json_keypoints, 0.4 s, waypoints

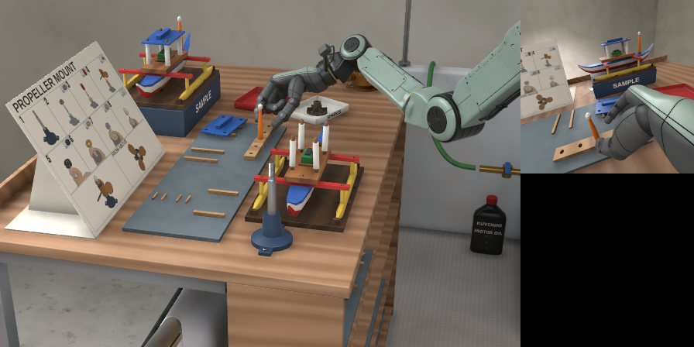R 760 -222 64, 24 67 -70, 94 -33 0, 20, tips 20 29 149, 20 83 150, 8 53 89, -13 48 80. Base. Camera -32 1499 804, 39 -82 -42, -91 -42 -1
{"arm": {"points": [731.1, -302.2, 148.4, 740.7, -215.1, 64.0, 778.4, -228.4, 64.1], "thumb": [19.6, 29.1, 148.7], "index": [20.1, 83.3, 150.4], "middle": [8.2, 52.9, 89.2], "ring": [-13.3, 48.0, 80.1]}, "base": [0.0, 0.0, 0.000]}

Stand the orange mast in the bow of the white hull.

{"arm": {"points": [738.3, -282.7, 128.9, 749.7, -197.1, 43.9, 781.7, -208.1, 43.9], "thumb": [19.6, 32.6, 148.7], "index": [20.2, 79.3, 150.1], "middle": [8.2, 52.9, 90.2], "ring": [-13.3, 49.0, 79.9]}, "base": [0.1, 0.0, 0.000]}
